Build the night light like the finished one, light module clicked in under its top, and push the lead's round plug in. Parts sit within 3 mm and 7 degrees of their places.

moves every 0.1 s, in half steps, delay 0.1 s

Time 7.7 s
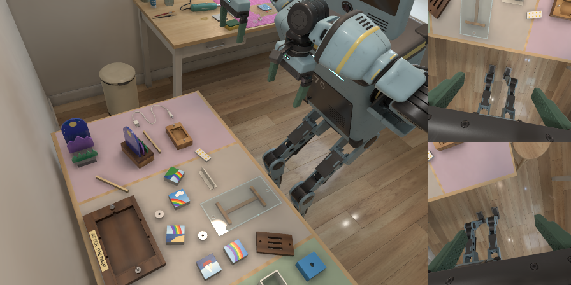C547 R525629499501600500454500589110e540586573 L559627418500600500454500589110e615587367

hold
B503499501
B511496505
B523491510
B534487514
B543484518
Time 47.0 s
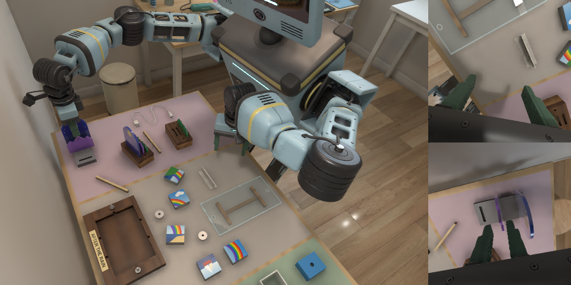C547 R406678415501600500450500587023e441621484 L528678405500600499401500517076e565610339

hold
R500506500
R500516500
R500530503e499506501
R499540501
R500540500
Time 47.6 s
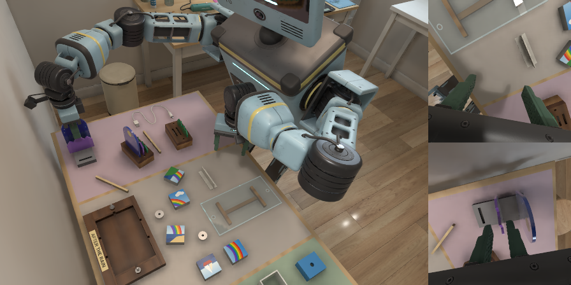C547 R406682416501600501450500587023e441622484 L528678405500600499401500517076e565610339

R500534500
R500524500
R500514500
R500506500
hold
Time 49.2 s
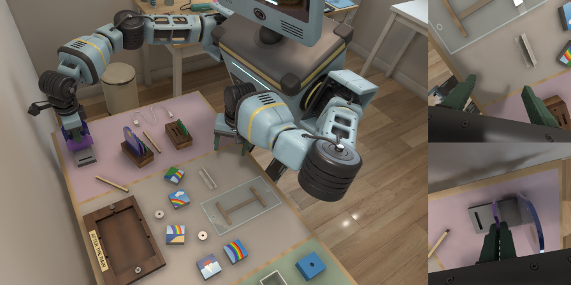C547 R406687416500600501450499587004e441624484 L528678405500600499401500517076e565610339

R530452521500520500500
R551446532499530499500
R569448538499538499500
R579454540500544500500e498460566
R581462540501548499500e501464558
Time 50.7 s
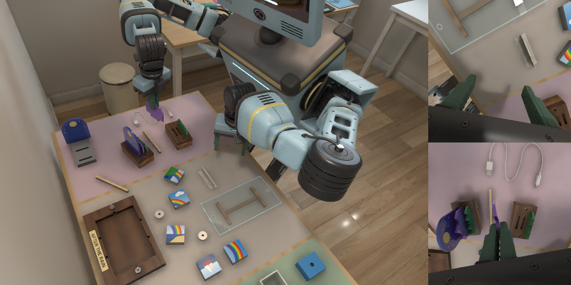C547 R470667438500600500569500572004e442601510 L528678405500600500401500517076e565610339

R579538504500540497500
R562544500500532500500
R540540499500522500500
R520532498499512499500
R506518500499506499500
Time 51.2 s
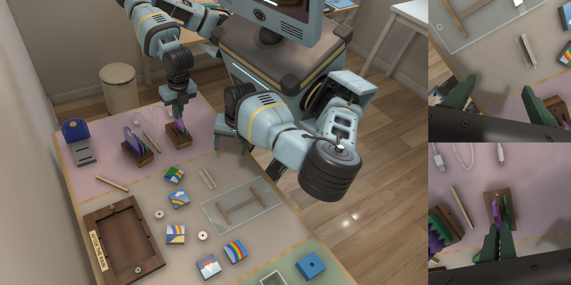C547 R485677439500600500585500552004e443600501 L528678405500600499401500517076e565610339

hold
R500500500
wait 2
R499504501
R499508501503502500500
R500510500
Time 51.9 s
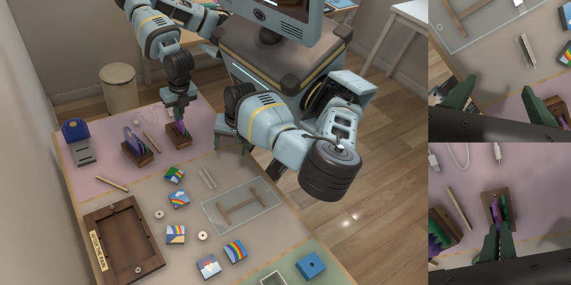C547 R485679439500600500586500551004e443601500 L528678405500600499401500517076e565610339

R499510499500500500500
R499512499
R500512500
R501510501
R500510500
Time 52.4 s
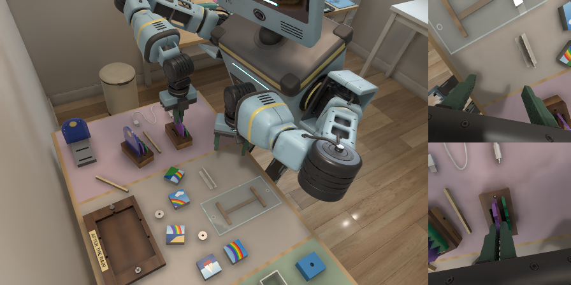C547 R485682439500600501587500550004e442603499 L528678405500600499401500517076e565610339

R500510500
R500510500
hold
R500502500
hold
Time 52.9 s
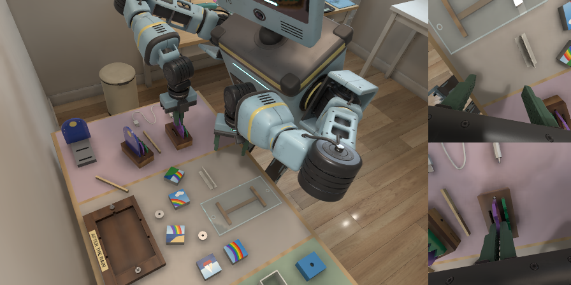C547 R485684439500600500586500550004e442604498 L528678405500600499401500517076e565610339

hold
R500500500
hold
hold
hold
R500500500500500500516
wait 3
R500496500
R500486500
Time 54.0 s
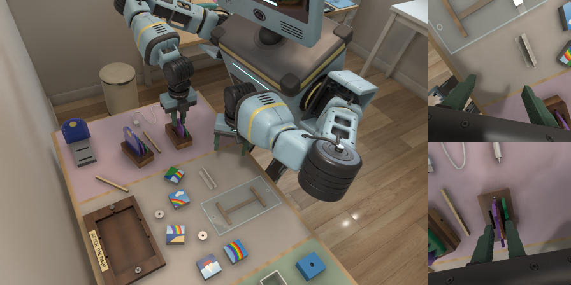C547 R485684439500600501586500550020e442604498 L528678405500600499401500517076e565610339

R500472500
R500460500
R494456500500496500500
R479460497500490500500
R456468493500480500503
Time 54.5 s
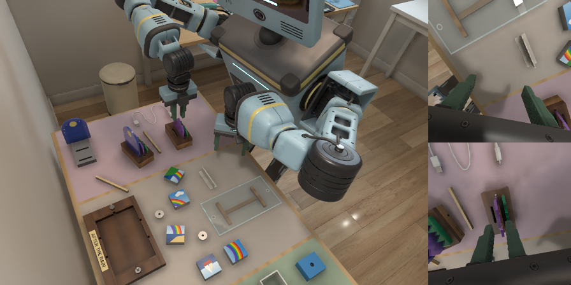C547 R484675439500600500585500552020e443600502 L528678405500600499401500517076e565610339

R433474488500468500500e497502530
R414480486500460500500
R409486485501456501500
R410492487501452501500
R412496485500448500500
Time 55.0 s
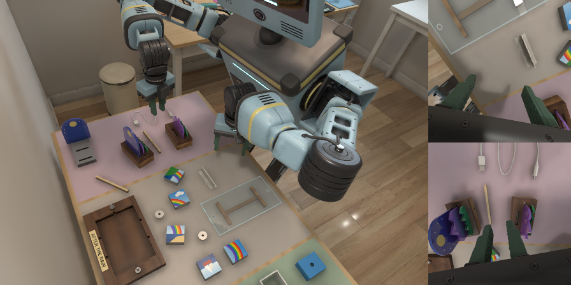C547 R463669435500600501563499578023e441604509 L528678405500600499401500517076e565610339

R412498485500446500500
R414498486500446500500e496512498
R414498486499446501500
R416500487500446503500
R416502487501446501500
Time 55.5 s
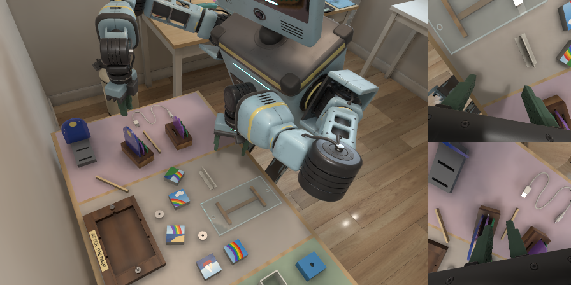C547 R441668432501600500522499598023e439608509 L528678405500600499401500517076e565610339

R413502484500448500500
R410504484499448501500
R409504485499450501500
R412504485500454500500
R420504486501462501500
